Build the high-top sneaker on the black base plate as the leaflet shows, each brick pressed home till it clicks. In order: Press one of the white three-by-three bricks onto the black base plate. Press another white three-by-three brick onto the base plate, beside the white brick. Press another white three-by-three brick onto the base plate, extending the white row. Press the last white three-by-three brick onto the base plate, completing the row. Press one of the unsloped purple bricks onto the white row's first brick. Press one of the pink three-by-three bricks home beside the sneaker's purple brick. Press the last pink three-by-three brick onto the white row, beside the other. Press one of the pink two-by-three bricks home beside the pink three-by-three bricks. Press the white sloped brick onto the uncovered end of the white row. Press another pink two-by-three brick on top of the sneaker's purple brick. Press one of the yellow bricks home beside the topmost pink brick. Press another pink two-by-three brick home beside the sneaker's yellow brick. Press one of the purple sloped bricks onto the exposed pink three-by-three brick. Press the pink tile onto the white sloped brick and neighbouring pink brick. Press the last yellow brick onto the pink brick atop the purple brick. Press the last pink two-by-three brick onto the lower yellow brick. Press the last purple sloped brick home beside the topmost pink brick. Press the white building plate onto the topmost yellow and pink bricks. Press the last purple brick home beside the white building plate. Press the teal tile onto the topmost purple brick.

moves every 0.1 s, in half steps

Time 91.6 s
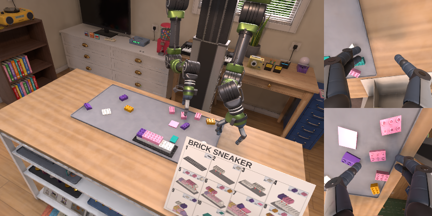C536 R547677492500600503508497600077t500452645i512546646m488546646e529652584 L591667428499600502576502435076t500548645i512454647m488454647e607641511

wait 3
R498504499
hold
hold
R498514499t500505500i500495500m500495500
R498526499
R496540499500498500500t500505500i500495500m500495500
R496546499t500505500i500495500m500495500
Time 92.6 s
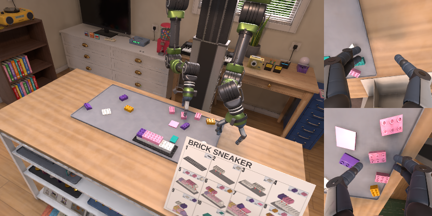C536 R547680492500600503508497600070t500456645i512542646m488543646e528652585 L591667428499600502576502435076t500548645i512454647m488454647e607641511

R498548499t500505500i500495500m500495500
R498544499i500497500m500497500
R498536499t500512498i500491499m500491499
R498526499t500504500i500497500m500497500
Rt500499500i500500501m500499500
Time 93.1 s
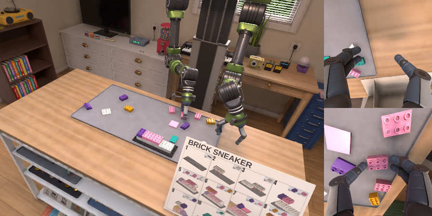C536 R546688492500600503507497600051t500467644i512534646m488534646e528652587 L591667428499600502576502435076t500548645i512454647m488454647e607641511

Rt500495501i500503501m500503501
hold
R499504498
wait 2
Rt500508500i500491500m500491500
Rt500512500i500488500m500488500
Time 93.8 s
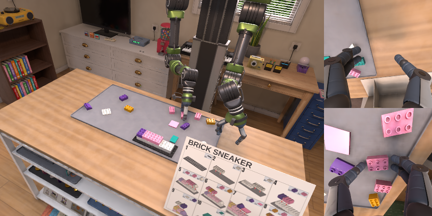C536 R547689492500600502507498600056t500463645i512536647m488536647e528652588 L591667428499600502576502435076t500548645i512454647m488454647e607641511

Rt500512500i500488500m500488500
Rt500503499i500497499m500497499
Rt500511496i500491497m500492497
Rt500521493i500484495m500484495
Rt500526491i500480494m500480494
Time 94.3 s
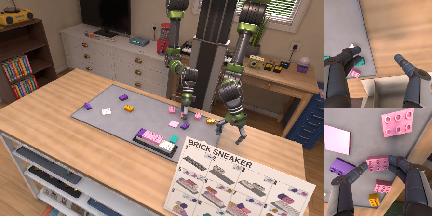C536 R547689492500600502507498600042t500470645i512529647m488529646e528652588 L591667428499600502576502435076t500548645i512454647m488454647e607641511

hold
Ri500479494m500479494
hold
R497496497
R496482495
R491458482500504500500
R482434464500508500500
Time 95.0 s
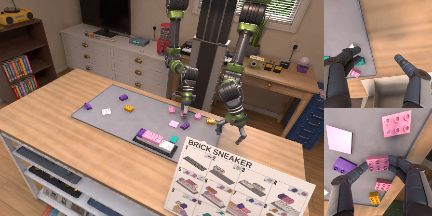C536 R546686491500600502507498600042t500471644i512529647m488529646e528652586 L591667428499600502576502435076t500548645i512454647m488454647e607641511

R468420436500514500500
R456424408502520499500 L497504497
R443438385502524501500
R438454372502526501500
R434468367500526500500
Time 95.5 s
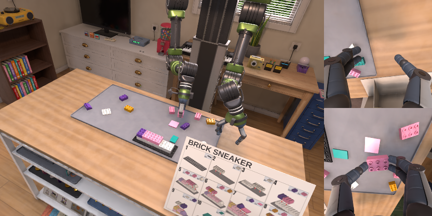C536 R539672476501600503519497598042t500471644i512529647m488529646e529646566 L591667428499600502576502435076t500548645i512454647m488454647e607641511

R433480363500526500500
R433492363498524501500
R432502361498522501500
R432512365498520501500
R436520373498520501500
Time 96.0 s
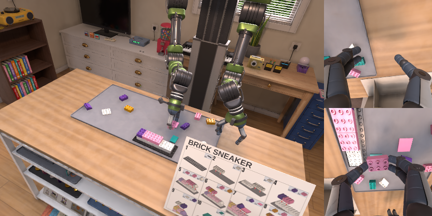C536 R524669445501600504537496593041t500471644i512529647m488529646e526631541 L591667428499600502576502435076t500548645i512454647m488454647e607641511

R447526392498516501500
R462528421498512501500
R478530450
R489532474
R494530487
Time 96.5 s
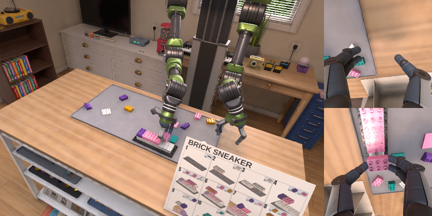C536 R517674430502600504545496589041t500471644i512529647m488529646e524618527 L591667428499600502576502435076t500548645i512454647m488454647e607641511

R496524493
R498516494
hold
hold
R498506494
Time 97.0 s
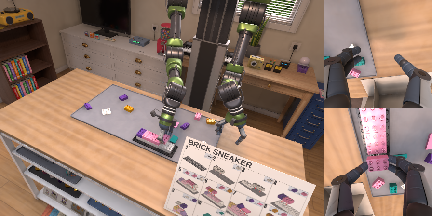C536 R516676430501600503545497589041t500471644i512529647m488529646e524618527 L591667428499600502576502435076t500548645i512454647m488454647e607641511

hold
hold
R498516494500502500500
R496526495501502502500
R496532495
R495530495
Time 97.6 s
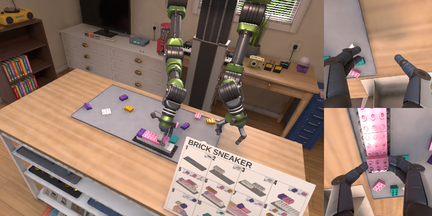C536 R516679430501600503546497589041t500471644i512529647m488529646e524617527 L591667428499600502576502435076t500548645i512454647m488454647e607641511

R495526495
R496522495
R496518495
R496516495
R497516497
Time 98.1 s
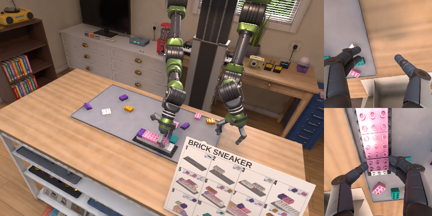C536 R516682430500600503545497589041t500471644i512529647m488529646e524617527 L591667428499600502576502435076t500548645i512454647m488454647e607641511

R499518496
R496522493502500499500
R495528489504500499500
R495534489
R498538492
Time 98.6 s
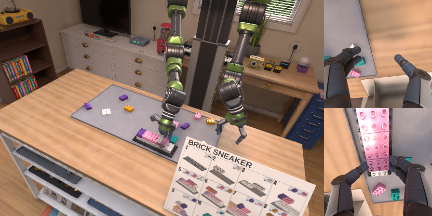C536 R516683430501600504545496589041t500472644i512530646m488530646e524614525 L591667428499600502576502435076t500548645i512454647m488454647e607641511

R498536494500500500500t500523493i500477493
R499530496498500501500t500523492i500478494
R499520496
R497510497
R499508496
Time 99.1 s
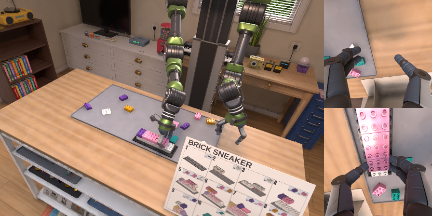C536 R516683430501600503545497589041t500472644i512530646m488530646e524615525 L591667428499600502576502435076t500548645i512454647m488454647e607641511

hold
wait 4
R498508494t500512497i500489498m500489498
Rt500499500i500499500m500499500
R498506494t500499500i500501500m500501500
R496502495500502500500t500498500i500503500m500503500
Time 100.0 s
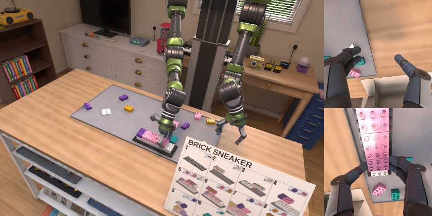C536 R516683430501600503545497589044t500470644i512531646m488531646e524616526 L591667428499600502576502435076t500548645i512454647m488454647e607641511

R495490497498508501500t500497500i500504500m500504500
R490476501496520501500t500492500i500508500m500508500
R482460509492546500500t500484501i500514500m500514500
R470452519489574497500t500486501i500512500
R461454525484598494500m500508500
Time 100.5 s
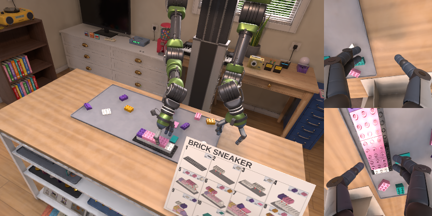C536 R514678431501600500559499581065t500459645i512541647m488541646e524620529 L591667428499600502576502435076t500548645i512454647m488454647e607641511

R456458527479612493500
R452466528475618490500
R449468527472620487500 L495502497
R449474527468618482500 L488494501500502500500
R449476525465618479500 L473484507500506500500
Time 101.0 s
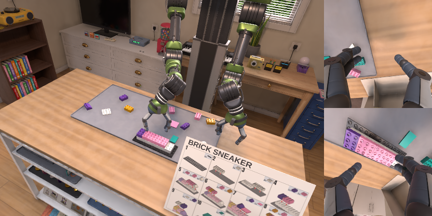C536 R505668438501598479600500506076t500453645i512546646m488546646e523625533 L591667428499600502576502435076t500548645i512454647m488454647e607641511

R448480523460616474500 L439482519500512500500
R448482521458612470500 L407488532500520500500
R448484521454608463500 L383504541500526500500
R448486521451606460500 L381518543500528500500
R447486519450602454500 L406530534500522500500
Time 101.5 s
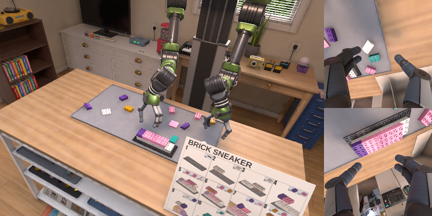C536 R495663442494586450571469437076t500453645i512546646m488546646e518630539 L573665434499600502566502425076t500548645i512454647m488454647e601641513

R447486519449600450500 L437532521500514500500
R446484521449598444500 L467526509
R447484525452596439500 L486516502
R446484531459594433500
R448486537465592427500
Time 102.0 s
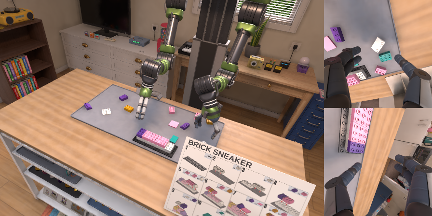C536 R484659447482569430498429430076t500453645i512546646m488546646e512637550 L566669438499600502562502421076t500548645i512454647m488454647e599641516

R450488543472592423500
R451490549480592420500
R452492553490592420500
R456492558501592421500
R458494559510594423500
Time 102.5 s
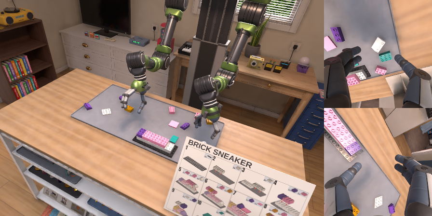C536 R474656458475573436423445468076t500453645i512546646m488546646e505640557 L565669438499600502562502421076t500548645i512454647m488454647e599641516

R463496560517596425500
R465498562521598428500
R465498562523602433500
R467500561527604439500
R469504560530606444500
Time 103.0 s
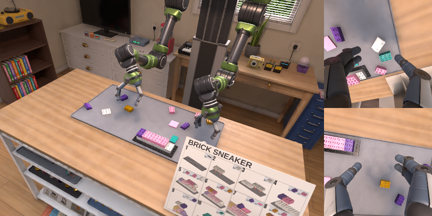C536 R466655472480592465405491530076t500453645i512546646m488546646e500640560 L565669438499600502562502421076t500548645i512454647m488454647e599641516

R472510557534600451500
R478512554539592460500
R486514541537566469500
R493514529533542478500
R498512515522520488500
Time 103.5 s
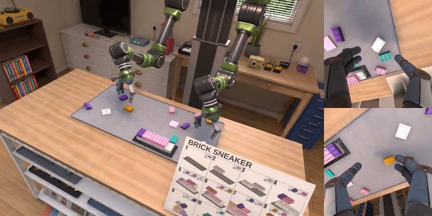C536 R463657483496600497436500577076t500453645i512546646m488546646e497639560 L565669438499600502562502421076t500548645i512454647m488454647e599641516

hold
hold
hold
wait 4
L501504496
hold
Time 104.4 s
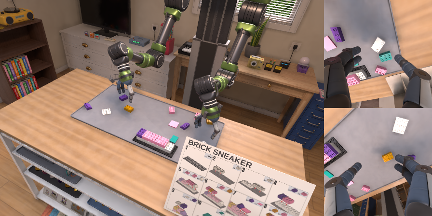C536 R463657484498600502439498579076t500453645i512546646m488546646e496638559 L565669438499600502562502421076t500548645i512454647m488454647e599641516

hold
hold
hold
R499496496e505498509 L499496496e508500512
R499482496e505484509 L499482496e508486512
R499462496e505468509 L499464496e508468512
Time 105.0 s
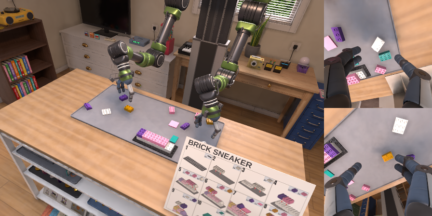C536 R463655484498600502439498579076t500453645i512546646m488546646e496637559 L566667437499600502562502421076t500548645i512454647m488454647e599640515

R499446496e504456507 L499448496e507456510
R499436496e502450506 L499438498e505452509
R499440496e504450507 L499440498e505452511
R499446496e505452509 L499444496e507452510
R499452496e505454511 L499452496e508454512
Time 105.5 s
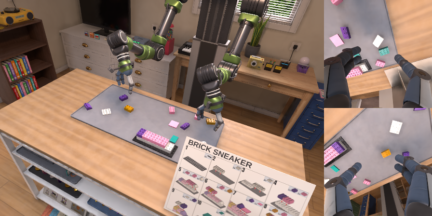C536 R463642484498600502439498579076t500453645i512546646m488546646e496626558 L566654437499600501562502421076t500548645i512454647m488454647e599629515

R499452496e505454511 L499454496e508454512
R499450496e505454511 L499452496e508454514
R499450496e505454511 L499452496e508454514
R499458496e508456514 L499458496e509456516
R499474496e508468514 L499474498e511468518
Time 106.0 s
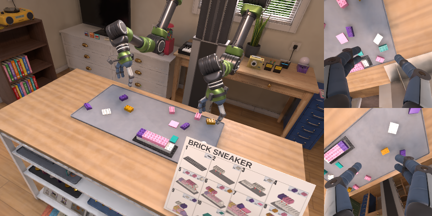C536 R463632484498600502439498579076t500453645i512546646m488546646e496615558 L566643437499600501562502421076t500548645i512454647m488454647e599618515

hold
hold
hold
L496504495
L496514495500490500500
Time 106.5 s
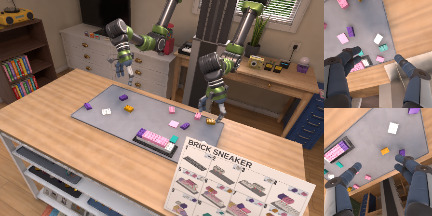C536 R463631484498600502439498579076t500453645i512546646m488546646e496612559 L566643438499600502562502421076t500548645i512454647m488454647e599615515

L497532497500476500500
L497562497500448500500
L495588497500424500500
L493612496500404500500
R499504496 L492626494500394500500
